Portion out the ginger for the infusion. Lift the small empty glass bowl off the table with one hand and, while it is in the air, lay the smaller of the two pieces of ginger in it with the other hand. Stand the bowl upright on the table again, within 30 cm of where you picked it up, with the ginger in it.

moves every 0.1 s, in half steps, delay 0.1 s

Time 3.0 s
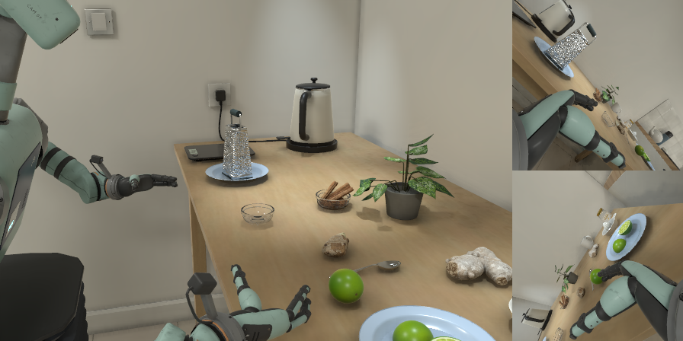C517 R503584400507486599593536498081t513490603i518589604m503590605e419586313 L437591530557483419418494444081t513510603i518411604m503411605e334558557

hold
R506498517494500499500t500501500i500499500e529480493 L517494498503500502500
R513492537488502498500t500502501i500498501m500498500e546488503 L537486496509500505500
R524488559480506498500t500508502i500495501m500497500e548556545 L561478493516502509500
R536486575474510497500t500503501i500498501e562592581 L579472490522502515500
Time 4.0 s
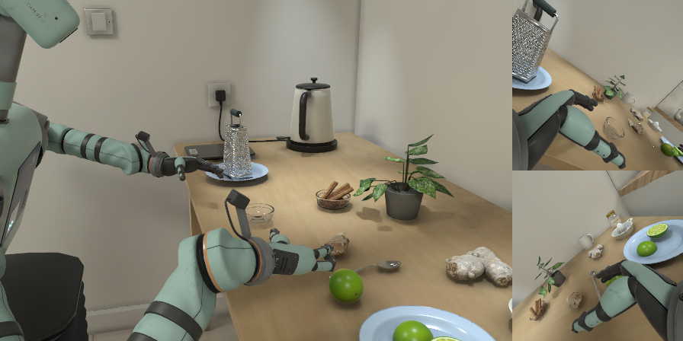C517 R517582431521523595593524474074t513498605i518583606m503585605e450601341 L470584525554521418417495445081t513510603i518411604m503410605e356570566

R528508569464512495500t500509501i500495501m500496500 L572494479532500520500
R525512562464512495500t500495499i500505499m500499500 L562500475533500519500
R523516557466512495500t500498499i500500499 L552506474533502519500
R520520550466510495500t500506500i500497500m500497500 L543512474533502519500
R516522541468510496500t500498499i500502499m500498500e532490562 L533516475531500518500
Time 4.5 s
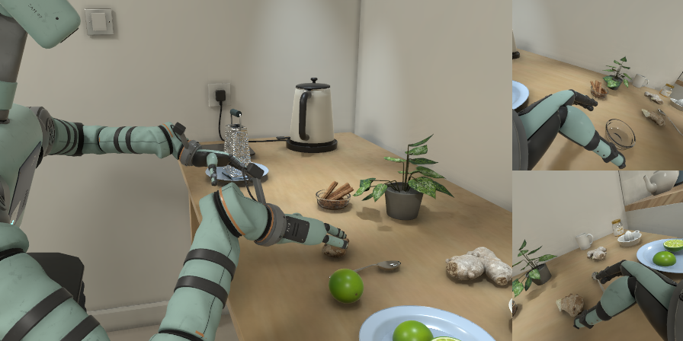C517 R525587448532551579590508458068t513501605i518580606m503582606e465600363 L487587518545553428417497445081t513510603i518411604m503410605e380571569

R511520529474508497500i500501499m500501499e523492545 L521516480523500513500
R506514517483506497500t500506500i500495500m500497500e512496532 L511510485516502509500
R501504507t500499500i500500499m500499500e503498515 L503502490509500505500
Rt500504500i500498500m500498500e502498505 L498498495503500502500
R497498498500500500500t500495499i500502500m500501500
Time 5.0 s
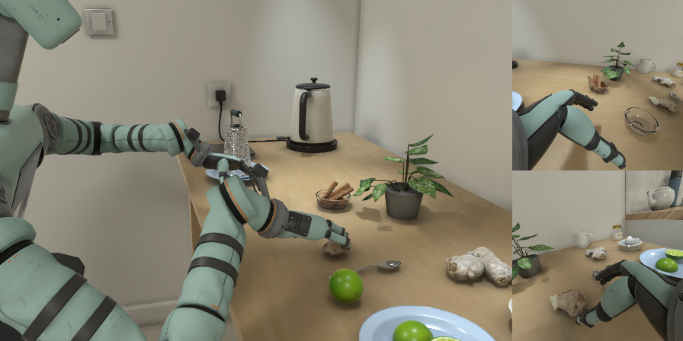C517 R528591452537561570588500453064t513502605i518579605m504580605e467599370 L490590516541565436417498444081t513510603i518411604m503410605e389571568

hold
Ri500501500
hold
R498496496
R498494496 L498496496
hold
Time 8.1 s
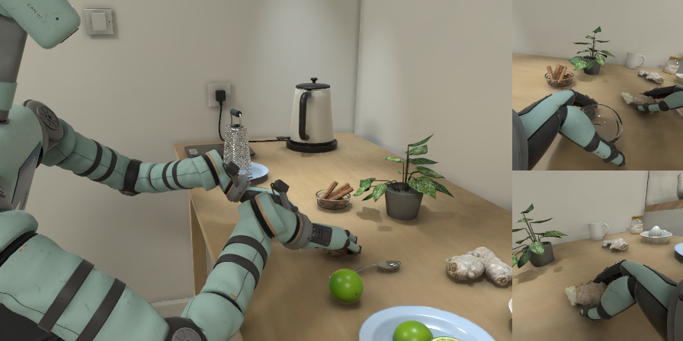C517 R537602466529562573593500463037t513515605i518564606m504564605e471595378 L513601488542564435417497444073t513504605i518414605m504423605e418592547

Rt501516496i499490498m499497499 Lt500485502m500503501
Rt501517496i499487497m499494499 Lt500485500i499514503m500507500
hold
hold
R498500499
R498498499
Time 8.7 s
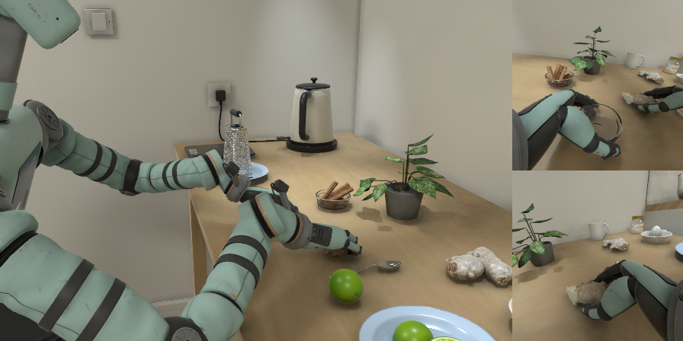C517 R537602466529562573593500463035t512517604i517564605m504564605e471595378 L513601488542564435417497444066t513499605i518415605m504425605e418592547

R498484499497498501500 L499490497500504500500
R497466498495492502500 L499480497500506500500
R495440497490488501500t502514497i500489498m500496499 L499464497500510500500e513470514
R489420496486484501500t502512498i500491499m501497500 L498452495500514500500e516460516
R481410494484478500500t502513497i500490498 L501444489500518500500e521458512
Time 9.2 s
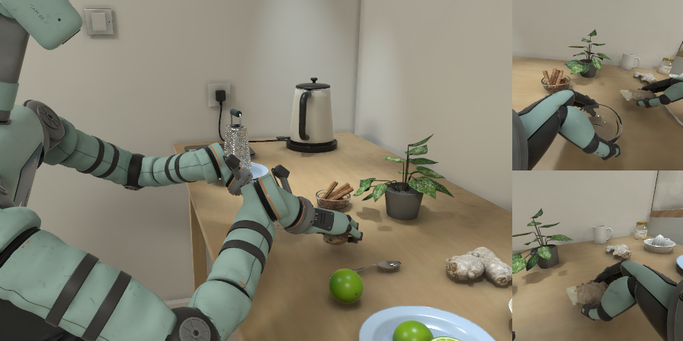C517 R536591466523568570596498471035t512516604i517564605m503564605e476589377 L513595487537564432413497450066t512499604i518416606m504426605e420587550

R476408493481476501500t502515497i500489498m500496499 L504444481500522500500e526458508
R469416494478476502500t502517497i500487498m500495499 L507450472500524500500
R464424495478474502500 L509458468500524500500
R461434496478474502500t502517496e523442499 L508466465500520500500t502487501
R459444500477474503500 L506476465500516500500
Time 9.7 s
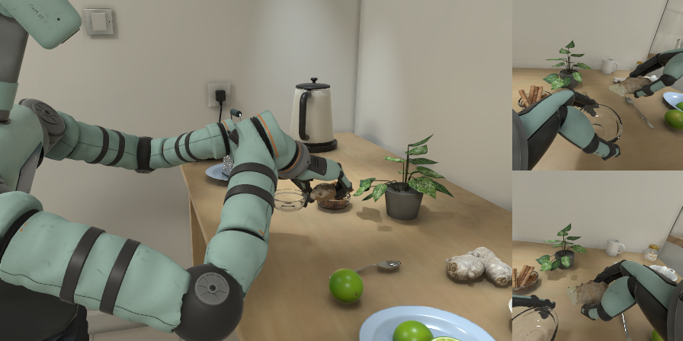C517 R527570464507580559600495494035t512516605i518564606m504563605e483573376 L515584480522564426405497470066t512499604i518416606m504426605e428577550

R460456505479474504500 L504486472500512500500
R465466510480474503500 L502492480498508499500
R471478515480476503500 L500494491498504499500
R476488518480478503500
R484494516486482501500
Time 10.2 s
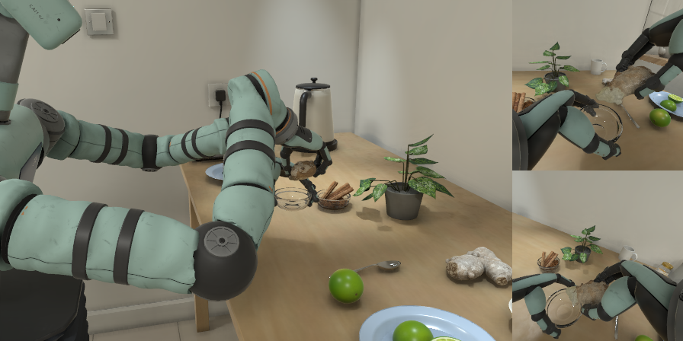C517 R518563467494590544599499516035t512516604i518564606m504563605e486564380 L516582475517564425403497476066t513499604i518416606m504426605e431576548

R490496513491488500500
R494498506
hold
hold
R496508502
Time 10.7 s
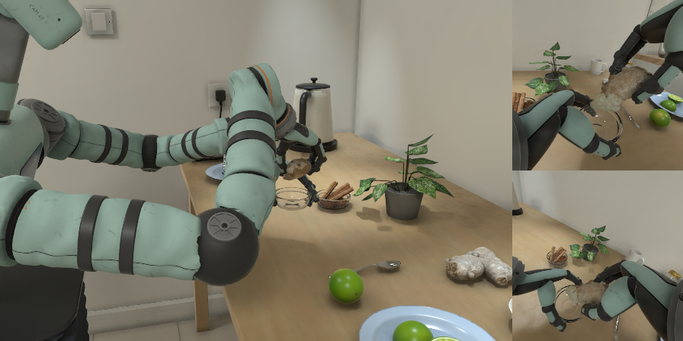C517 R517564469491592538597500523035t512516604i518564606m504563605e486561383 L516582475517563424403497476066t513499604i518416606m504426605e430576548

R495522509
R495530513
R495534513
R494530510500498500500
R494522506
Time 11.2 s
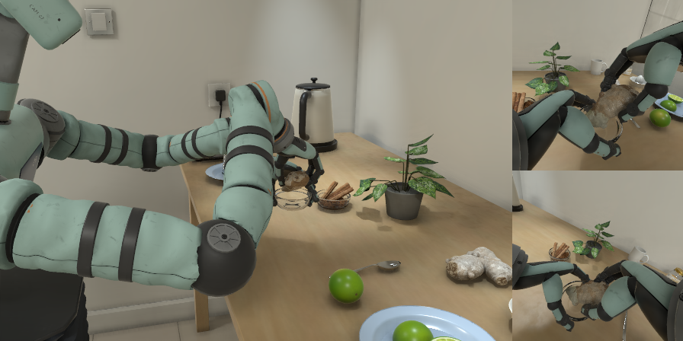C517 R516572473491592538597500524035t512516604i518564606m504563605e485566385 L516582476517563424403497476066t513499604i518416606m504426605e430576548

R497516501
R496510500t502513497i499491498m500497499
R496504500t501504500i500497500m500499500
Rt500499500i500501500m500501500 L498496496
Rt500499500m500501500
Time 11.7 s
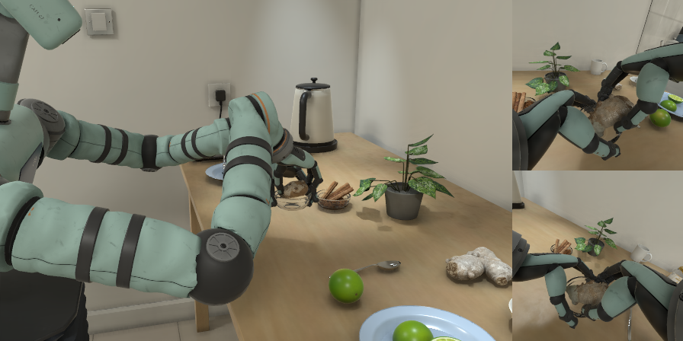C517 R516575473491592538597500524036t512515604i518564606m504564605e485568384 L516582476517563424403497476066t512499604i517416606m504426605e430576548

Rt501498500i500502500m500502500
Rt501498500i500503500m500502500
Rt501497500i500504500m500503500
Rt500497500i500502500
Rm500502500
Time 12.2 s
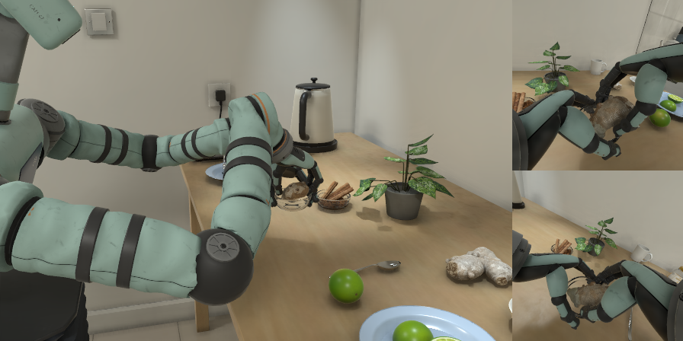C517 R516575473491592538597500524043t512512604i518568606m504567605e485568384 L516582475517563424403497476066t513499604i518416606m504426605e430576548

hold
hold
Lt500487501i499511502
hold
hold
R498484495t500499500i500501500m500501500 L498510499503500499500
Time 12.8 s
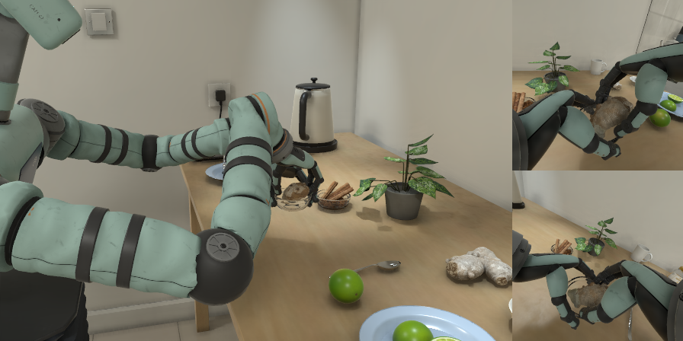C517 R516575473491592538597500524045t512511604i518568606m504569605e485568384 L516582475517563424403497476066t513499604i518416606m504426605e430576548

R500470488t500497500i500503500m500504500 L498528499
R500454479505500498500i500502500m500503500 L498544499
R495444472513498498500i500502500 L498554499
R490450465520496497500t501497500i500502500m500501500 L498554499
R484458459525494496500i500503500m500502500 L497546498
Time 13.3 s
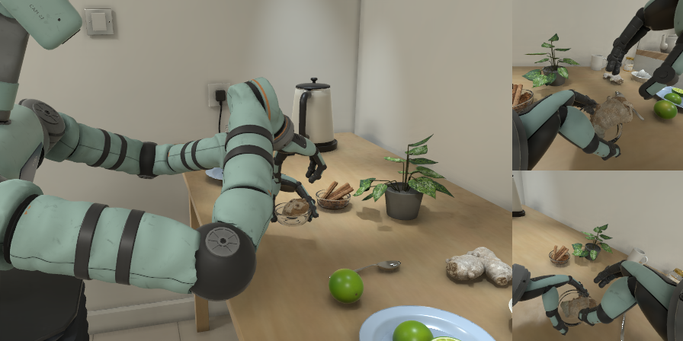C517 R516567469491590542597498525050t512508604i518571606m504572605e485565381 L516592475517564425403497476066t512499604i518416606m504426605e428582547

R477466452528492495500t500497500i500503500 L497530498
R472472448529492493500t500497500m500502500e476546441 L497520501
R469476446528494495500t500497500i500503500m500503500e471548442 L498512499
R468482447524494498500t500497500e472544445 L498508499t501490501i499507502m500503500
R473488459517496498500i500502500m500503500 L498504499t500497501i500502501m500501500
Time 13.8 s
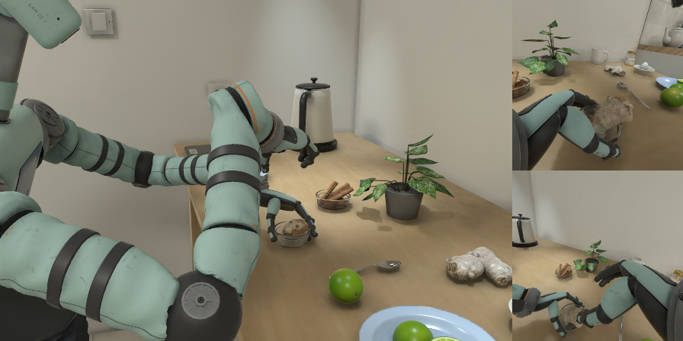C517 R510558457492577563595486528057t513504604i518574606m504574605e481574364 L516601475517564425403498476066t512499604i518416606m504426605e426586545

R481492473510498499500 L498502499t500501500i500501500m500499500
R491496488505498498500t500499500m500501500 Lt500501500i500502501m500498500
Lt499500500i500501500m500497500
R497498501 Lt500500501i499500500m500496500
Lt500504500i499499499m499491500
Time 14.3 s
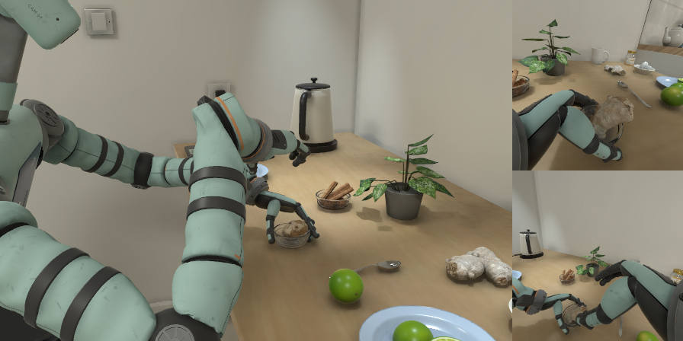C517 R506556451492571570594482529062t513502604i518576606m504577605e477578358 L516602475517564425403498476072t513504604i518413605m504425605e426587545

Lt500508498i499498499m499483499
Lt500507498m498481499
Lm498484498
R500496500 Lt500501499i500498499m498490498
Lt500499501i500497499m497495499
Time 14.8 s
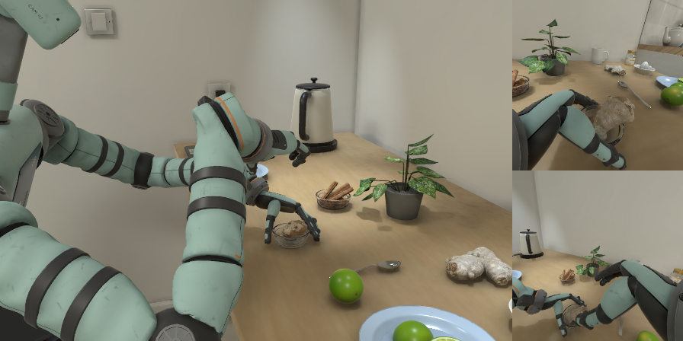C517 R506556451492571570594482529062t513502604i518576606m504577605e477578358 L516602475517564425403498476081t513513602i518413605m504405604e426587545

Lt500498501m498499500
Li500497499m498501501
R497498501 Lm498503501
Rt500496500i500504500m500503500 L497496501i500501500m498504501
Rt500493500i500507500m500507500 L495484509m497506501
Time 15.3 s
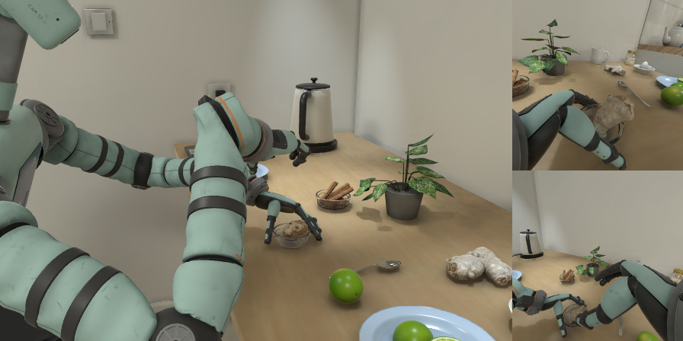C517 R506556451492571570594482529062t513502604i518576606m504577605e477578358 L516602475517564425403498476081t513511603i518410604m504403604e426587545

Rt500497500i500503500m500503500 L492470518500500500500m498507501
Rt500494500i500506500m500506500 L485450531504500498500
Rt500496500i500504500 L475438541507500492500m502502501
Rt500494499i500506499m500507500 L457440547511498488500
Rt500497499i500502499m500503499 L441448547513496485500
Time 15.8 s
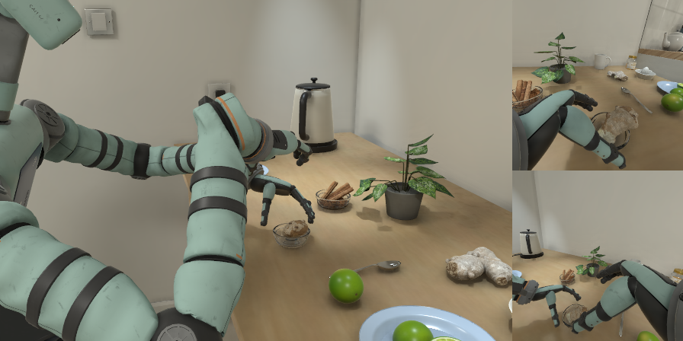C517 R506556451492571570594482529079t512494604i518585605m504584606e477578358 L513593482519566427403502476081t513510603i518411604m502410605e423581552

Rt500497499i500503499m500504500 L435460541513498485500
L437472533512498486500
L450482523509498492500
L467490514505500496500
L484494507
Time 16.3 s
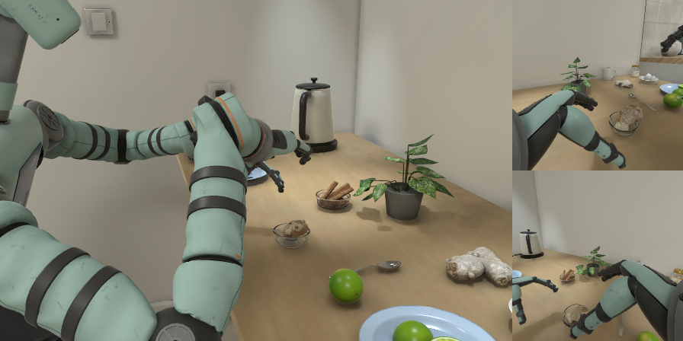C517 R506556451492571570594482529081t512490603i518590604m503590606e477578358 L497583493530571436405517474081t513510603i518411604m504410606e406575563

hold
hold
hold
L497498498501500498500
hold
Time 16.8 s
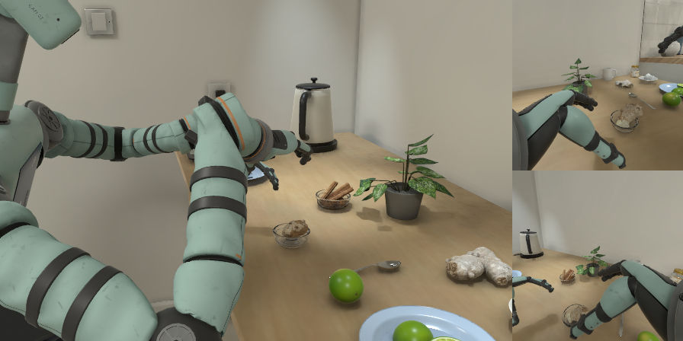C517 R506556451492571570594482529081t512490603i518590604m503590606e477578358 L496583494531571436405518474081t513510603i518411604m504410606e406574563

R497496498
hold
hold
L498496499
hold
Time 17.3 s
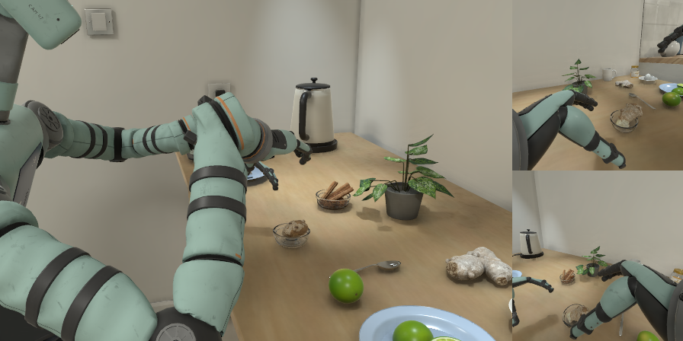C517 R506556451492571570594482529081t512490603i518590604m503590606e477578358 L496583494531571436405518474081t513510603i518411604m504410606e406575563

hold
hold
hold
hold
hold
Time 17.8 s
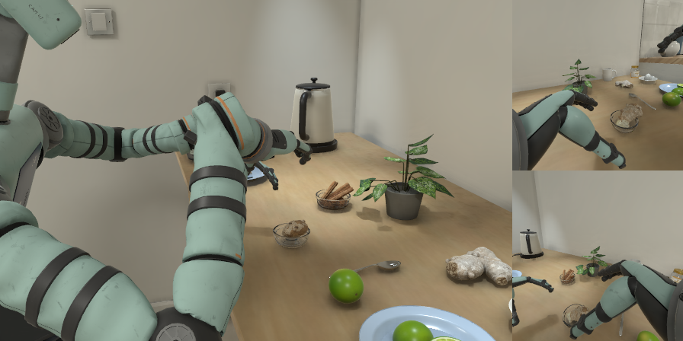C517 R506556451492571570594482529081t512490603i518590604m503590606e477578358 L496583494531571436405518474081t513510603i518411604m504410606e406575563

done
